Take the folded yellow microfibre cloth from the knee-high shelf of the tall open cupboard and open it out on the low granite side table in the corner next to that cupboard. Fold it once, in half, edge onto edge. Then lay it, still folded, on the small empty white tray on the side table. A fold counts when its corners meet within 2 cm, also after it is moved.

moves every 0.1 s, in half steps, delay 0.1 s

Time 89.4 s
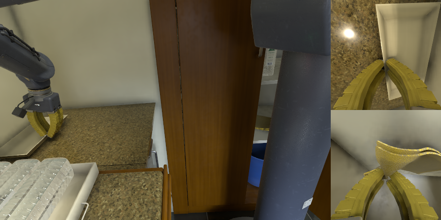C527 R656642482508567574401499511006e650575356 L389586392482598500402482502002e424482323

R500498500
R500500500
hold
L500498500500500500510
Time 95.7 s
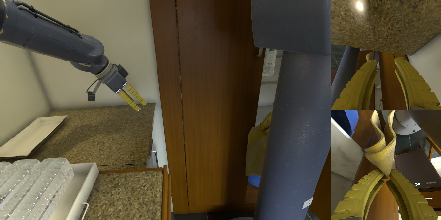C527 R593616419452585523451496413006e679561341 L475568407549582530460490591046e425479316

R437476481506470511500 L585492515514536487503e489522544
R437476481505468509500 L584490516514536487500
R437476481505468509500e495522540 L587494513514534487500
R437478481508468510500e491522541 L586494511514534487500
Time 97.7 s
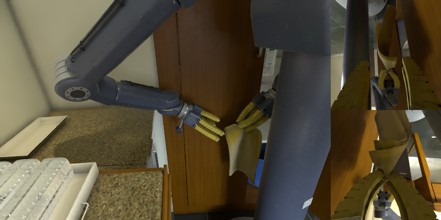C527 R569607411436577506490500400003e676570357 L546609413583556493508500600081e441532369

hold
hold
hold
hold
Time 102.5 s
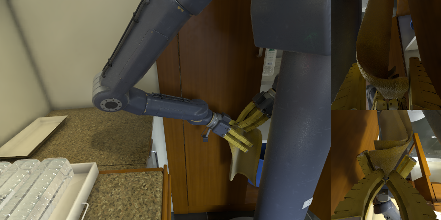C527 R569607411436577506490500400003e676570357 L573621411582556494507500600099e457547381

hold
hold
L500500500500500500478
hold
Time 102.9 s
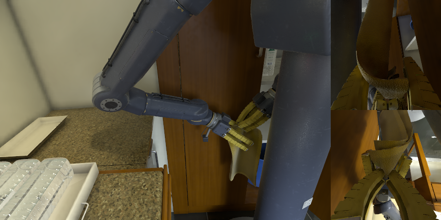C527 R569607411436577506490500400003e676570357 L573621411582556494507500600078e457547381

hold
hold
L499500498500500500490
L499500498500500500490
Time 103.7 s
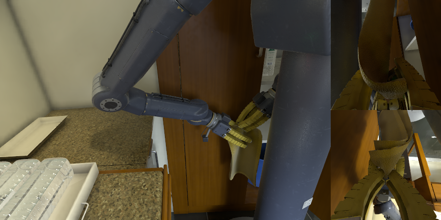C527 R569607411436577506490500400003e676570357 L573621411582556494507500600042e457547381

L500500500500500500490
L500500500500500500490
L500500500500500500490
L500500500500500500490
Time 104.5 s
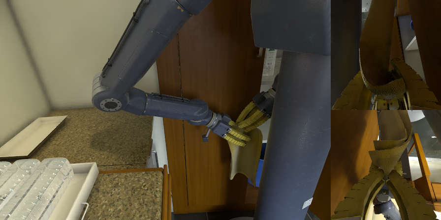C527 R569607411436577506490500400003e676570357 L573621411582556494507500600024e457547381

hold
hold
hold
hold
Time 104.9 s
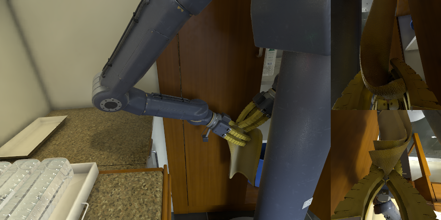C527 R569607411436577506490500400003e676570357 L573621411582556494507500600022e457547381

L500500500500500500490
L500500500500500500490
L500500500500500500492
L500500500500500500493
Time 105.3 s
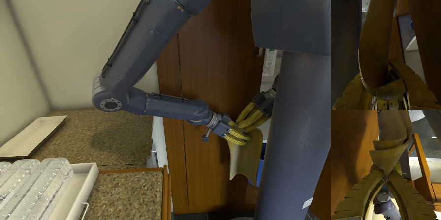C527 R569607411436577506490500400003e676570357 L573621411582556494507500600007e457547381

hold
hold
hold
hold
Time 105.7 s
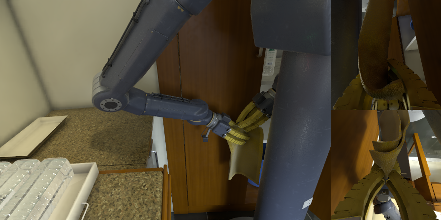C527 R569607411436577506490500400003e676570357 L573621411582556494507500600005e457547381

hold
hold
hold
hold
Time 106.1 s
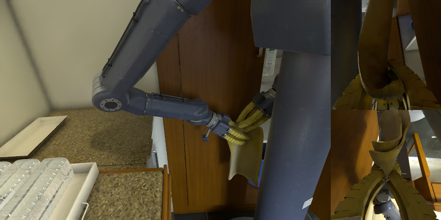C527 R569607411436577506490500400003e676570357 L573621411582556494507500600005e457547381

hold
hold
hold
hold
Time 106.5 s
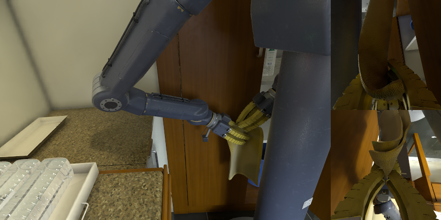C527 R569607411436577506490500400003e676570357 L573621411582556494507500600005e457547381

hold
hold
hold
hold
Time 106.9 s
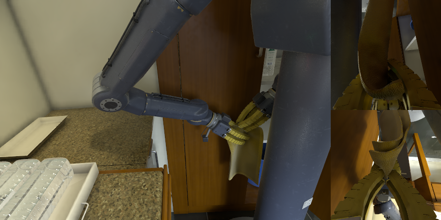C527 R569607411436577506490500400003e676570357 L573621411582556494507500600005e457547381

hold
hold
hold
hold
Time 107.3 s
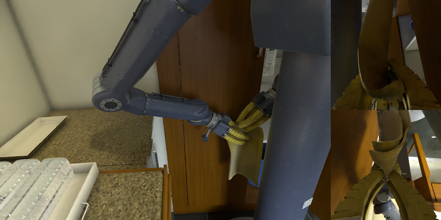C527 R569607411436577506490500400003e676570357 L573621411582556494507500600005e457547381

hold
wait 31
R500500500500500500527
hold
hold
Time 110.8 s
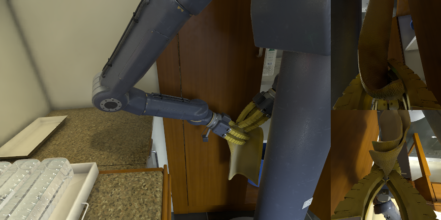C527 R569607411436576506490500400003e676570357 L573621411582556494507500600005e457547381

hold
hold
hold
hold
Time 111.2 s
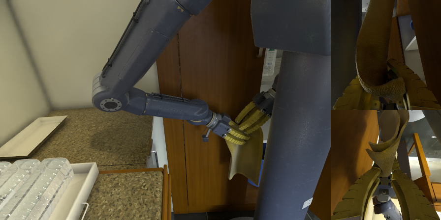C527 R569607411436577506490500400031e676570357 L573621411582556494507500600005e457547381

hold
L491490499
L475474500
L451456504
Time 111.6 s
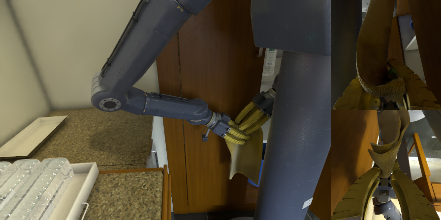C527 R569607411436576506490500400031e676570357 L571619411582556494507500600005e455545380

L433438508
L422426512501496502500
L417422517499490503500e433424472
L419428523497482505500e438424466
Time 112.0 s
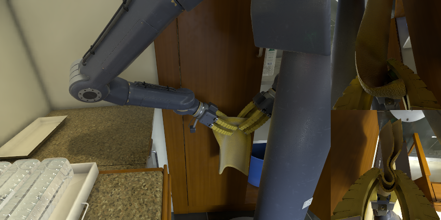C527 R569607411436576506490500400031e676570357 L556605413582558497504500600005e442532375

L424438530498472507500e447430461
L432448536498464507500
L438454536498462507500
L441458533497462510500
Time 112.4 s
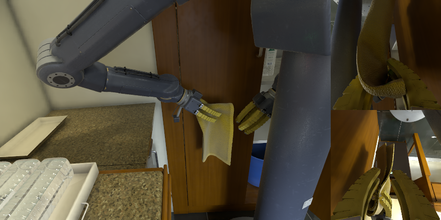C527 R569607411436576506490500400031e676570357 L541594420577562514481501598005e433519366

L441460531497462510500
L437464526496460508500
L434466518497460505500
L434468510497460503500
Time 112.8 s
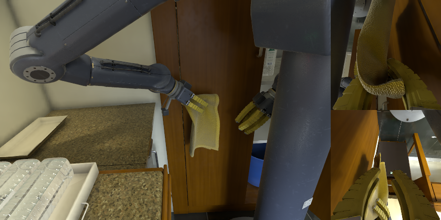C527 R569607411436576506490500400031e676570357 L528586425567567533455501589005e429513353

L432470506496460501500
L430474500494460502500
L430478492494460500500
L428480486496460499500
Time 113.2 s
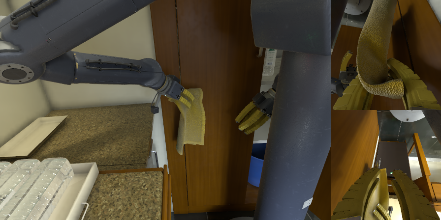C527 R569607411436576506490500400031e676570357 L514580425554569547432504573005e427507338

L427480483497460497500
L426480481495460497500
L428480480495460497500
L424482481495460497500
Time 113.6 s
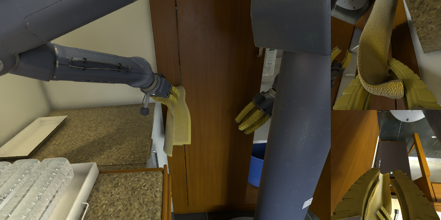C527 R569607411436576506491500400031e676570357 L499576421540570558414507551005e427499324

L421482480494460496500
L414486483494462494500
L404492486493464492500
L397498490492468490500
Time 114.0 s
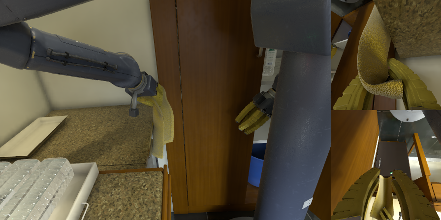C527 R569607411436576506490500400031e676570357 L481573417527572564404513526005e427487315

L400502492492474488500
L412506496492482488500
L425508498492486490500
L434508499493490492500
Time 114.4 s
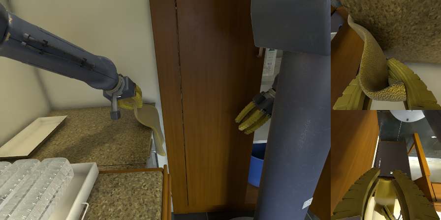C527 R569607411436576506490500400031e676570357 L463574415524573564403522511005e427479313

L441506499496492493500
L443506500496492493500
L447508499496494493500
L448508501496496493500
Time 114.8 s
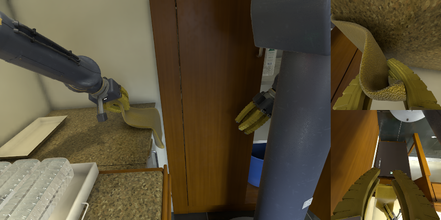C527 R569607411436576506490500400031e676570357 L451576415524574563404527505005e427477312

L448508501498496494500
L445508500498496494500
L441508499498498494500
L439508502497500492500
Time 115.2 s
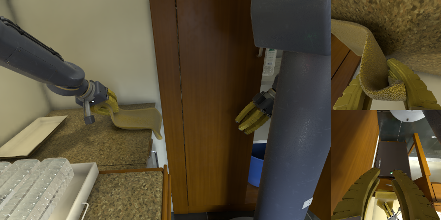C527 R569607411436576506490500400031e676570357 L440577415526574562405531502005e427478313

L439508502499500492500
L439510502500500494500
L446510502499498496500
L452508501499500496500
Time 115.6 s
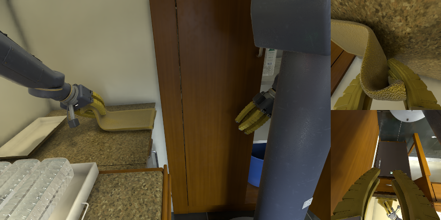C527 R569607411436576506490500400031e676570357 L428579415530573561407536502005e426481314

L470504500
L487502500
hold
hold
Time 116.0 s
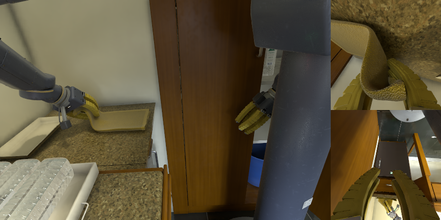C527 R569607411436576506490500400031e676570357 L424580415531573561407537502005e426483315

hold
hold
hold
hold
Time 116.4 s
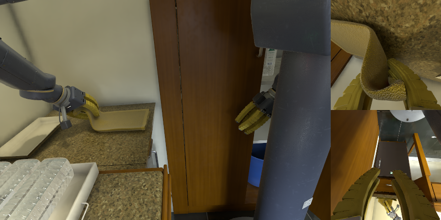C527 R569607411436577506490500400031e676570357 L424580415530573561407537502005e426482315

L500500500499500498500
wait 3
L500500500500500500517
hold
hold
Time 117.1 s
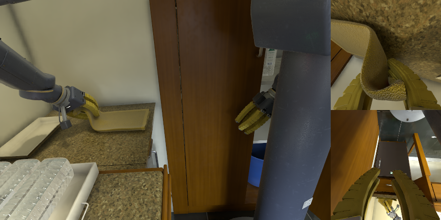C527 R569607411436577506490500400031e676570357 L424580415531573561407538502005e426483315

hold
hold
hold
L500500500500500500521
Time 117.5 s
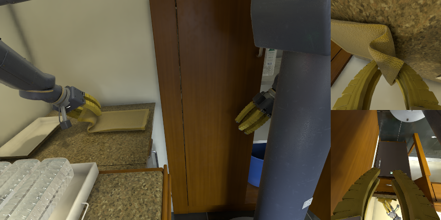C527 R569607411436577506490500400031e676570357 L424580415531573561407538502023e426483315

hold
hold
hold
hold
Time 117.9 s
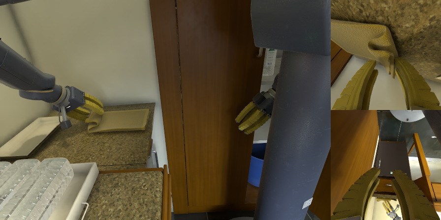C527 R569607411436577506490500400031e676570357 L424580415531573561407538502045e426483315

L485494501500500506500
L468486500500500513500
L456476500501500516500
L454472501500500519500
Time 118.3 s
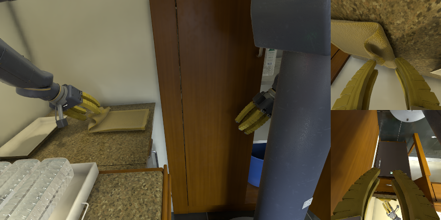C527 R569607411436577506490500400031e676570357 L419577415526575561405531502046e426481315

L454462503501500523500
L459454503500500525500
L466456501501500523500
L475464500500500519500
